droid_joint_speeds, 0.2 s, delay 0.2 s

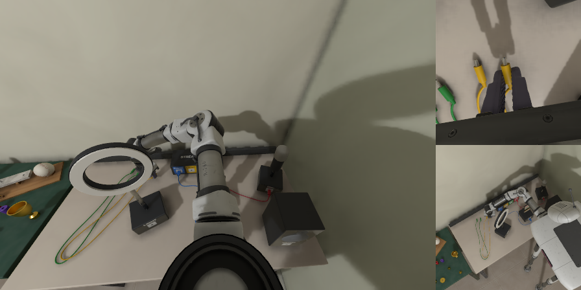R joints -4 100 -119 86 99 -64 113, 677 363 34, 7 -4 -100, -45 -89 0, 10. Torso joints 670. Base. Camera 252 4 685, 72 3 -70, 4 -100 0

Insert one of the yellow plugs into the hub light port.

[0.53, 0.29, 0.15, 0.57, 0.05, 0.04, -0.54, 1.00, 0.009, 0.000, 0.000, 0.00]
